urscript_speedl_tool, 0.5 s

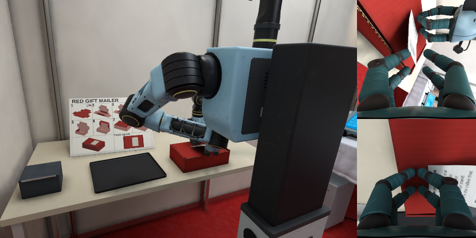R 106 403 977, -1 100 1, 40 1 -92, 2, tips 19 -10 130, 19 8 131, -19 9 131, -19 -10 130. L 158 360 851, 4 47 88, 2 -88 47, 21, tips 18 19 131, 19 -18 130, -19 -19 131, -19 19 131. Base. Camera 1273, 1 28 96, 100 -4 0

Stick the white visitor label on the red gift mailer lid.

speedl(in_tool([0.000, 0.000, 0.000, 0.00, 0.00, 0.00]), a=5) # right
rq_move(224) # right
set_thumb([-0.002, -0.001, 0.000]) # right
set_index([0.000, 0.002, 0.000]) # right
set_middle([0.000, 0.000, 0.000]) # right
set_ring([0.000, 0.000, 0.000]) # right
speedl(in_tool([0.002, -0.003, 0.002, 0.00, 0.00, 0.00]), a=5) # left
rq_move(202) # left
set_thumb([0.000, 0.000, 0.000]) # left
set_index([0.000, -0.003, 0.002]) # left
set_middle([0.000, 0.000, 0.000]) # left
set_ring([0.000, 0.000, 0.000]) # left
set_base([0.000, 0.000, 0.000])
